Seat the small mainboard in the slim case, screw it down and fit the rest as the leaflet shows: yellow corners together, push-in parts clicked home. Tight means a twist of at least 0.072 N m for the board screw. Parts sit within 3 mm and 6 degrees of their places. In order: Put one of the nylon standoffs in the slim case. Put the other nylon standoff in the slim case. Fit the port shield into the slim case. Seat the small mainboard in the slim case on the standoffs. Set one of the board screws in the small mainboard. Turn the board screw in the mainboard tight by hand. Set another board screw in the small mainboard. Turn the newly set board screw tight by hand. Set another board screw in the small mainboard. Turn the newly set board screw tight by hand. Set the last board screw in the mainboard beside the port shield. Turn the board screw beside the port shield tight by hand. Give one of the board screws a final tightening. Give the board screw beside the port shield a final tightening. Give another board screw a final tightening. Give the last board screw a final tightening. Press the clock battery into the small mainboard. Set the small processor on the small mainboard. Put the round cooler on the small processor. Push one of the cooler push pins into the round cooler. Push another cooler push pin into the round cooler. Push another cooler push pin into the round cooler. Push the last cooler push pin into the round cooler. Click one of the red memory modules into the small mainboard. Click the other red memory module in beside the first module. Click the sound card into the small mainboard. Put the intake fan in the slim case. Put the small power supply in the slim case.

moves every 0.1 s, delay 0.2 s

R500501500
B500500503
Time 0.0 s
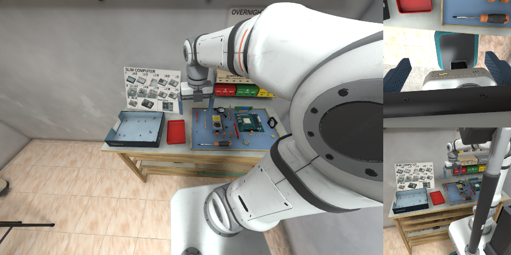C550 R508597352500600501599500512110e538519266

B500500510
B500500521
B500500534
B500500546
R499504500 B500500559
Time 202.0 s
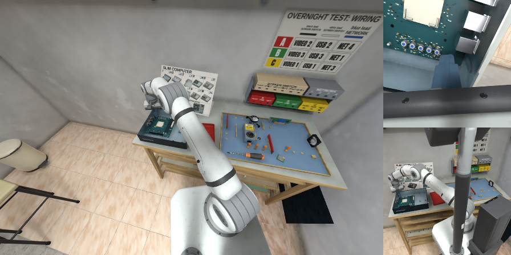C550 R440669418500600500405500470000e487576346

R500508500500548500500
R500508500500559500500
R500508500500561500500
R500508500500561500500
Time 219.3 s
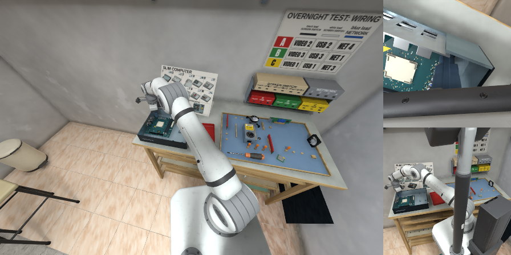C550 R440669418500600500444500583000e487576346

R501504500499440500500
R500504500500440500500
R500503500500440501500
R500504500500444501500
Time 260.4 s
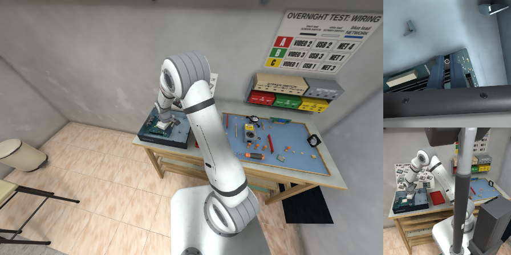C550 R467671379500600500452500413012e501545327

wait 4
R501493500
R505482500500500500517
R516472498500499500500
R528470498500498500500
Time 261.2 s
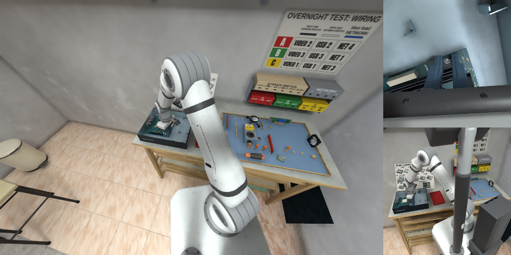C550 R468666379500600500452500412014e502542324

R540477497500498500500
R549487497500498500500
R553495497500498500500
R554500496499497500500
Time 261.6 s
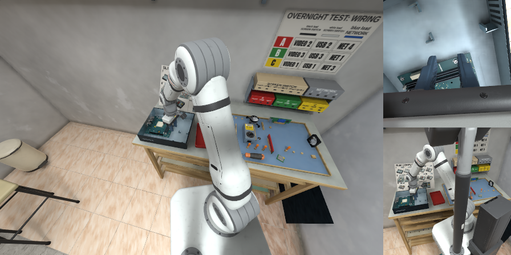C550 R481656379500600500454500411029e514534317

R554503496499497500500
R555504497500497499500
R555504496500497499500
R554504496500496499500
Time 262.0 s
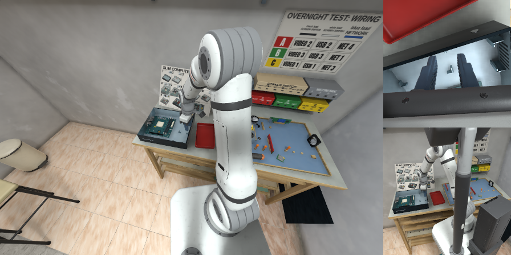C550 R504654377499600500457500410029e525530314

R554504497500496500500
R555504497500497500500
R555504496500497499500
R555504496500496499500
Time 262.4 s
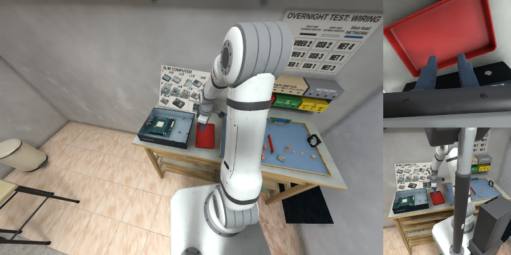C550 R528654376499600500462500407029e535528312

R554504497500496499500
R555504497500497499500
R555504497500497499500
R555504497500497500500
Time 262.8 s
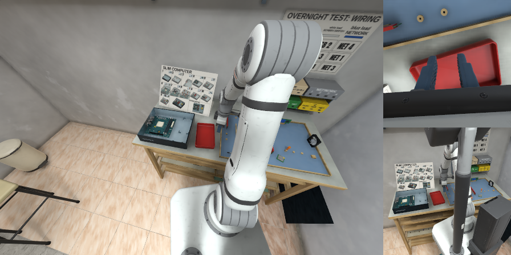C550 R551654374499600500467500405029e544528312

R555504498500497500500
R555504497500497499500
R554504497500497499500
R554505497500497499500
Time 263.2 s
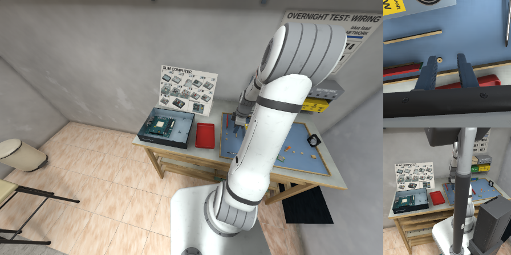C550 R575654373499600500471500404029e554530312

R555508497500497499500
R553512498500497499500
R547521498
R538528498500498499500
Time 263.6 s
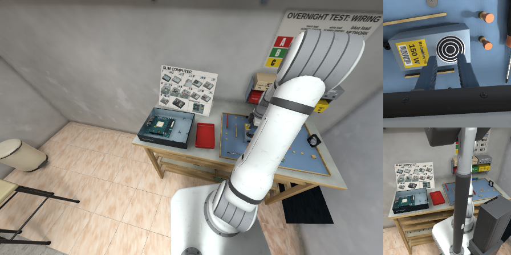C550 R599655371499600500476500403029e565534314

R524529499
R511524500
R503516500
R500508500500500500500
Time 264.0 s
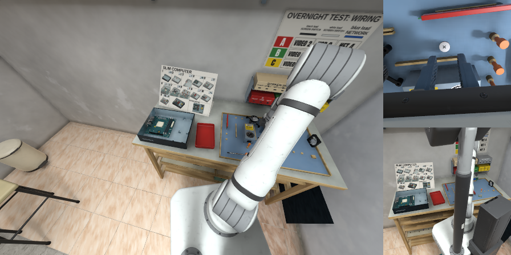C550 R612665370500600500478500402029e574540319

hold
hold
R500511501
R500518502
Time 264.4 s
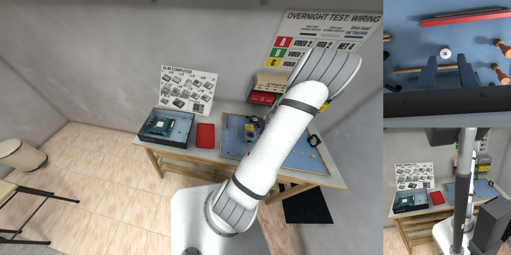C550 R613667370500600500478500402029e575541320

R500520502
R500517501
R500512500
hold
